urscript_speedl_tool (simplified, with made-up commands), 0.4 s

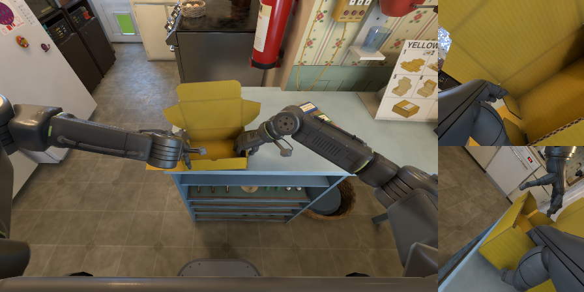R 93 508 346, 0 99 11, -100 0 1, 12, tips 13 30 103, 18 54 105, 3 55 104, -10 56 102, -23 54 92. L -102 477 338, 13 99 10, 16 7 -98, 81, tips 12 21 98, 17 -96 101, 2 -99 99, -11 -100 97, -24 -97 78. Base. Head 0 52. Camera 1343, 0 80 60, 100 0 0

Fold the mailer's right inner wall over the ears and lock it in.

right: speedl(in_tool([-0.016, -0.016, -0.104, 0.03, 0.05, 0.00]), a=5)
right: rq_move(134)
right: set_thumb([0.000, -0.033, 0.003])
right: set_index([-0.003, 0.024, 0.001])
right: set_middle([0.000, 0.012, 0.003])
right: set_ring([0.000, 0.007, 0.000])
right: set_little([0.000, 0.017, 0.000])
left: speedl(in_tool([0.000, 0.000, 0.000, 0.00, 0.00, 0.00]), a=5)
left: rq_move(0)
left: set_thumb([0.000, 0.000, 0.000])
left: set_index([0.000, 0.000, 0.000])
left: set_middle([0.001, -0.003, 0.000])
left: set_ring([0.000, 0.000, 0.000])
left: set_little([0.000, 0.000, 0.000])
set_base([0.000, 0.000, 0.000])
set_head([0.00, 0.00])
